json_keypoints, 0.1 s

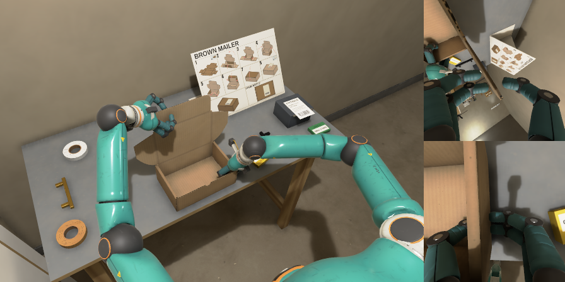R 611 -137 11, 40 7 -92, 3 -100 -6, 4, tips 0 -22 131, 12 -1 130, -12 -1 130. L 731 32 278, 37 -75 -55, 84 2 54, 26, tips 0 21 130, 12 -28 131, -12 -17 130. Base. Camera 45 276 930, 58 -34 -74, -50 -87 1
{"right": {"points": [563.6, -145.2, 120.8, 610.8, -125.2, 11.7, 611.6, -149.1, 10.3], "thumb": [0.0, -22.0, 130.9], "index": [11.5, -1.0, 129.6], "middle": [-11.5, -0.9, 129.8]}, "left": {"points": [687.4, 122.2, 344.2, 750.8, 32.3, 290.9, 711.7, 31.4, 266.0], "thumb": [0.0, 21.2, 129.7], "index": [11.5, -28.1, 130.8], "middle": [-11.5, -16.6, 130.4]}, "base": [0.0, 0.0, 0.000]}

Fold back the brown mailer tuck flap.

{"right": {"points": [564.1, -145.3, 118.1, 610.9, -127.1, 8.6, 611.5, -147.1, 7.4], "thumb": [0.0, -5.0, 120.8], "index": [11.5, -13.1, 121.6], "middle": [-11.5, -13.8, 119.7]}, "left": {"points": [687.8, 122.4, 344.1, 748.8, 32.2, 289.6, 713.6, 31.5, 267.3], "thumb": [0.0, 18.2, 129.7], "index": [11.5, -28.9, 130.8], "middle": [-11.5, -11.5, 130.4]}}
